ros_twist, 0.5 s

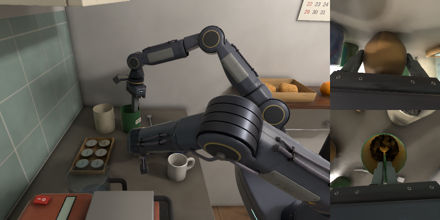R 577 -409 106, 8 4 -100, 48 -87 0, 7. L 520 -215 50, 0 -76 -65, 100 0 0, 90. Camera 479 435 563, -5 -88 -48, -100 3 3

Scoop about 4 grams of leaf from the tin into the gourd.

right_twist: {linear: {x: -0.002, y: -0.001, z: 0.008}, angular: {x: 0.12, y: -0.22, z: 0.00}}
right_gripper: {position: 0.000}
left_twist: {linear: {x: 0.000, y: 0.000, z: 0.000}, angular: {x: 0.00, y: 0.00, z: 0.00}}
left_gripper: {position: 0.083}
